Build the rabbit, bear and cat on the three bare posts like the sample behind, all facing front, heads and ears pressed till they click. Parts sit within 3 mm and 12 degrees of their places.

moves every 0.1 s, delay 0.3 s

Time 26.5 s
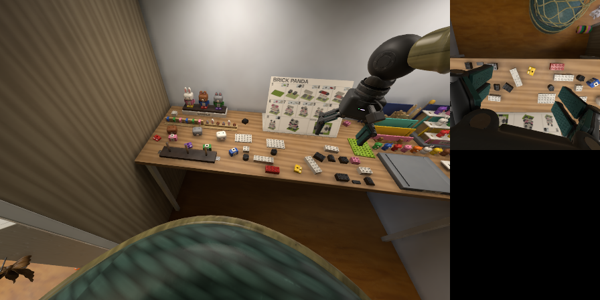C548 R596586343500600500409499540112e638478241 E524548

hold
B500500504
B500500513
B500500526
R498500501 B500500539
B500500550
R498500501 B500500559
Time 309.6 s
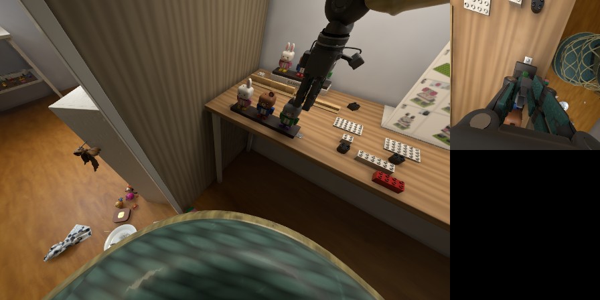C550 R565566356500600500438500422022e637480263 E515550

R469468474500492500500e492488488
R461477466500488500500e491489490
R457483462500487500500e489488491
R456484461499487500500e487488493
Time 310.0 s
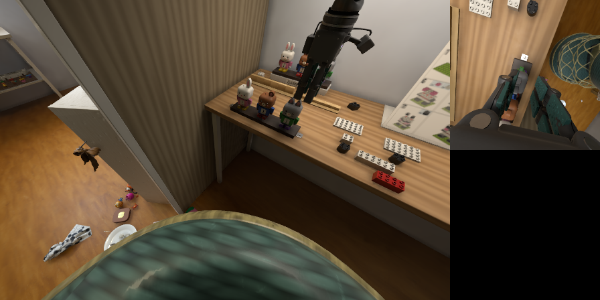C550 R562555353500600500440500420034e636477259 E515550

R458487464499487500500e486488496
R461491467499489500500e487490497
R471496475499493500500e491494500
R483501485e499501506
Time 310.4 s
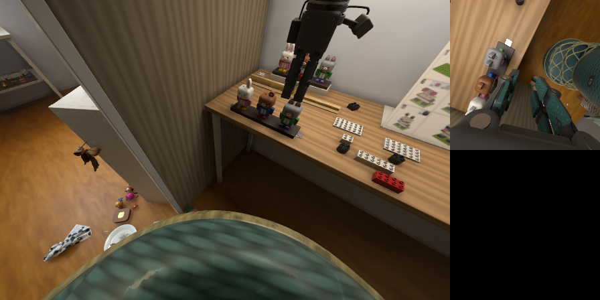C550 R544546337500600501455501410034e631472255 E515550

R493503494e504504507
hold
R498500500500499500500
hold
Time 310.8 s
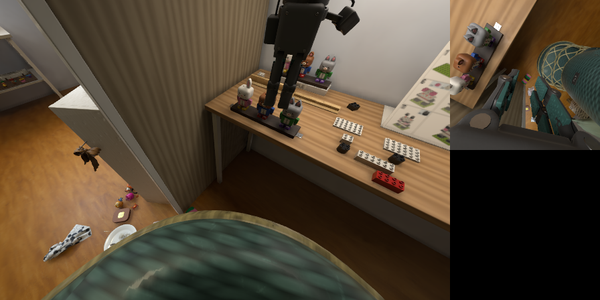C550 R532544326501600500466501406034e627469255 E515550

hold
hold
R501500499
B500500502
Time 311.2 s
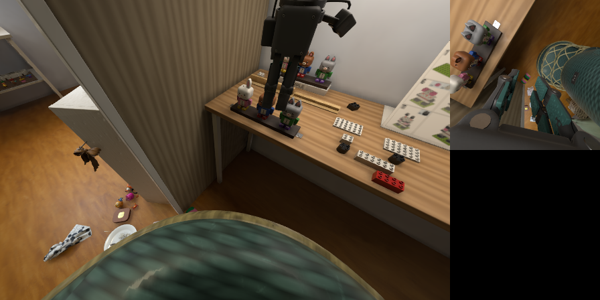C550 R531544326501600500467500406034e628470256 E515550

R500500500 B499500505
B498500510
B497500516
B497500521
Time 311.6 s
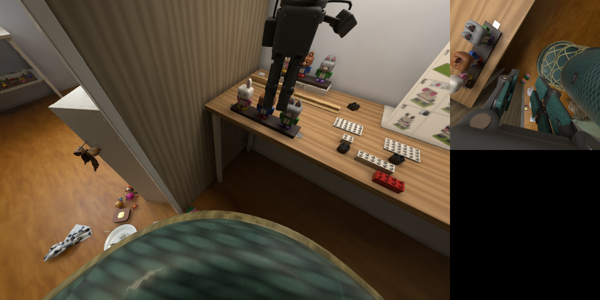C550 R531544326500600500466500406034e628470256 E515550

R499500500 B496500526
B495500531
B494500537
B493500541
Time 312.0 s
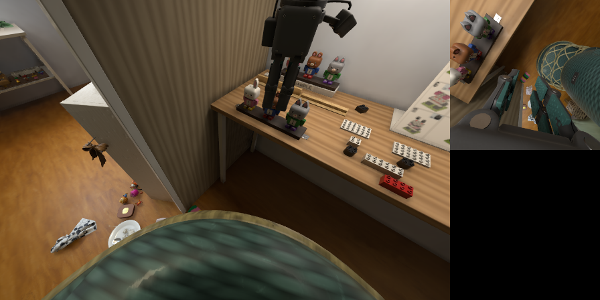C550 R531544326500600500466500406034e627470257 E515550

B492500546
R499500500 B491500551
B490500555
B490499559
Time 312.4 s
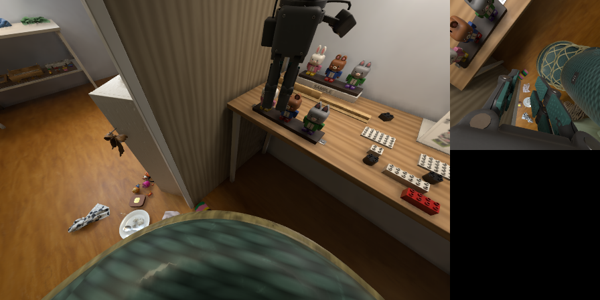C550 R531544326500600500466500406034e628470256 E515550

B490499563
B489499566
B488499569
R499499499 B487499572
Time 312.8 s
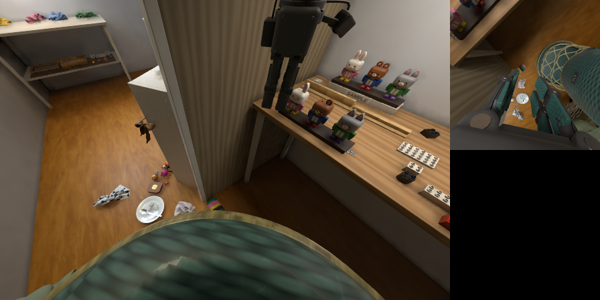C550 R531544326501600500466500406034e626470259 E515550

B487499575
B487499578
B486499580
B486499581
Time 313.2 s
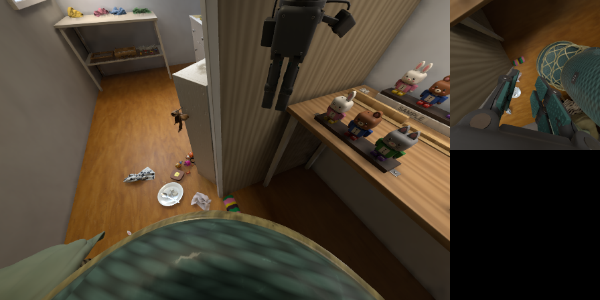C550 R531544326501600500466500406034e626470259 E515550

B486499583
B486499585
B485499585
R499500500 B485499586
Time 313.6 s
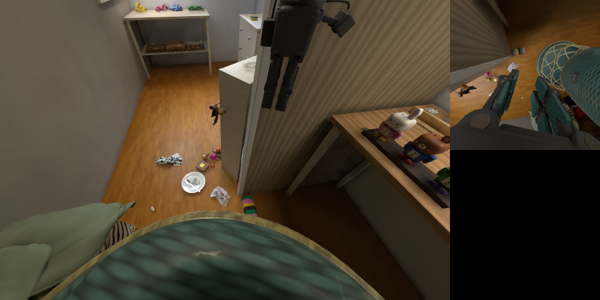C550 R531544326501600500466500406034e627470256 E515550

B485499587
B485499587
B486499586
B486498585
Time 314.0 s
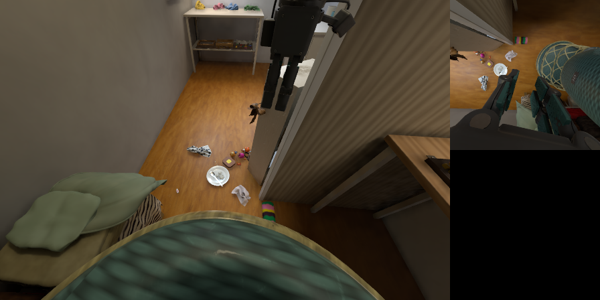C550 R531544326501600500466500406034e627470256 E515550

B486498584
B486499581
B486499579
B486499579
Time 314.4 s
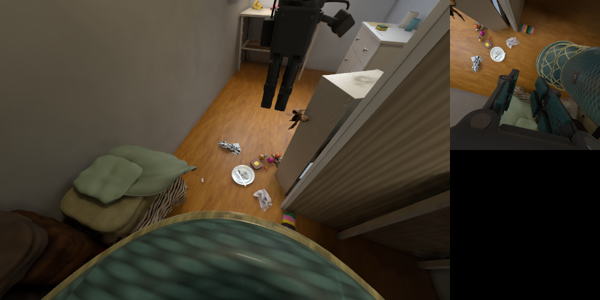C550 R530544326501600500466500406034e627470256 E515550

B487499577
R500500500 B488499574
B488499570
B488499566
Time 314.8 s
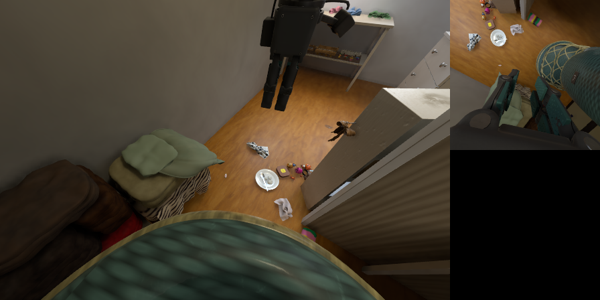C550 R530544326501600500466500406034e626470259 E515550

B489499563
B490499560
R500500500 B491499556
B491499551
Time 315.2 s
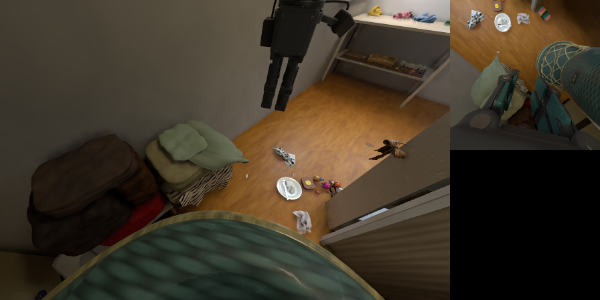C550 R531544326501600500466500406034e627470256 E515550

B492499547
B493499542
R501500500 B494499537
B494499533
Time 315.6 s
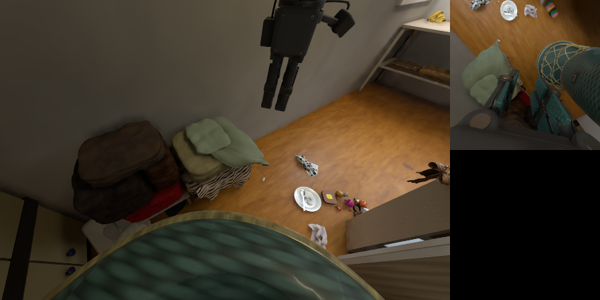C550 R531544326501600500466500406034e627470256 E515550

B495499528
B496499522
B498499517
B498499512
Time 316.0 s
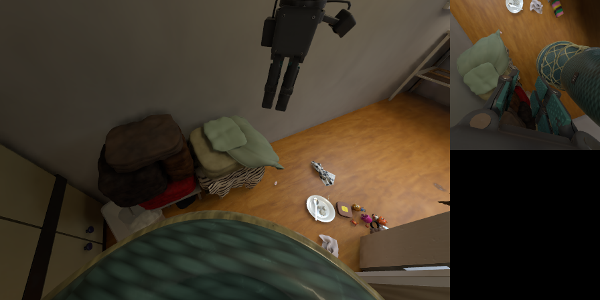C550 R531544326501600500466500406034e628470256 E515550

B499499507
hold
hold
hold
